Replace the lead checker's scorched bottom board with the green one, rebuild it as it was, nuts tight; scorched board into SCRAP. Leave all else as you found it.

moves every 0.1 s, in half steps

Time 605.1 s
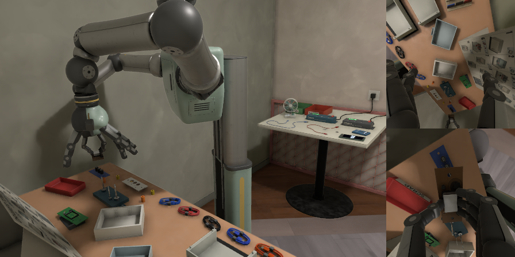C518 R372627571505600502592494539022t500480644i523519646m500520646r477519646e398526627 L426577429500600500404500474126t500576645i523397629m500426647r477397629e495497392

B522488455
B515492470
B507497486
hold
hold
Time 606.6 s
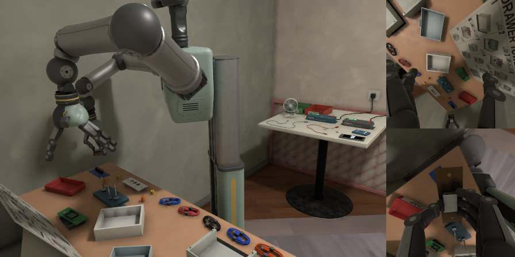C518 R369626581505600502594494533022t500480644i523519646m500519646r477519646e400526638 L413578437500600500402500480126t500576645i523397629m500426647r477397629e474497396

R472500461500476500500 L482522548503486507500t500496500m500504500e475478518
R458498441500464500500 L473532568505478509500t500493500m500508500e457486521
R449498428501458502500 L468540583509474512500t500490500m500510500e441504519
R443498419501454502500 L464542589509472513500t500489500m500510500e433510520
R443498419501452502500 L464542591509472513500t500491500m500510500e429508527
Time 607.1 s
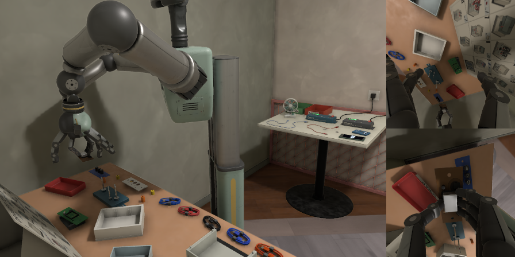C518 R357627565504600504579494562022t500480644i523519646m500519646r477519646e390525619 L405587455491600504408493461110t500565645i523397629m500437647r477398629e461495401

R444498421501454502500 L466542590511472513500t500493500m500510500e427508534
R444498421501454502500 L465542593511472513500t500494500m500511500e424512538
R445508423502454499500 L463542593513472512500t500494499m500511500e421516545
R449524428502456499500 L462542592513472512500t500493499m500511500e422520549
R463550448501470502500 L462542590513472512500t500493499m500511500e424524553
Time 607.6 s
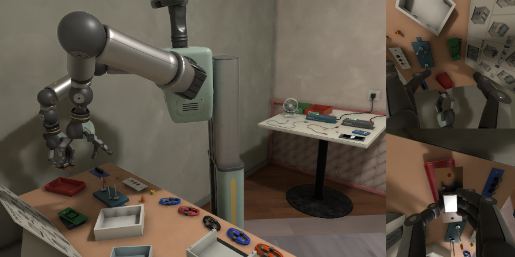C518 R340631542502600507543493590022t500480644i523519646m500519646r477519646e384526589 L393600481478597509425489435082t500554645i523398629m500455647r477398629e441498413

R480574471501482502500 L462544590513474512500t500492500m500512500e424532559
R495572493 L461546588512476510500t500492500m500512500e429538560
R501558502 L456550587512476510500t500491500m500512500e432544563
R501530504 L454552582512478510500t500491500m500512500e438548562
L452554576512482508500t500491500m500512500e445554562
